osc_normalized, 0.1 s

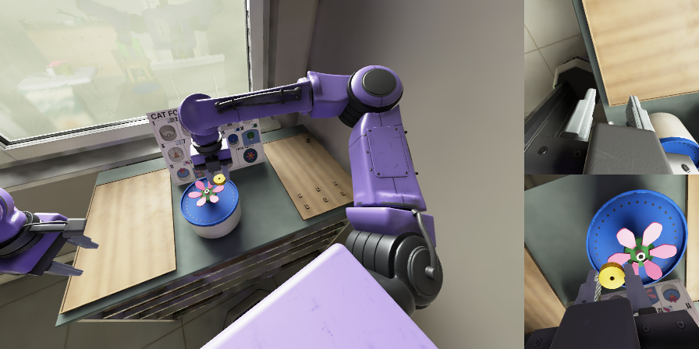R 462 -109 204, 0 -1 -100, 28 96 -1, 35. L 420 240 197, 0 0 -100, 83 -55 0, 44. Base. Head -32 50. Camera 115 -41 612, 54 -35 -77, -54 -84 0

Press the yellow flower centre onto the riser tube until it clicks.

[-0.007, 0.044, -0.037, 0.000, 0.000, 0.000, 0.47, 0.000, 0.000, 0.000, 0.000, 0.000, 0.000, 0.06, 0.000, 0.000, 0.000, 0.000, 0.000]
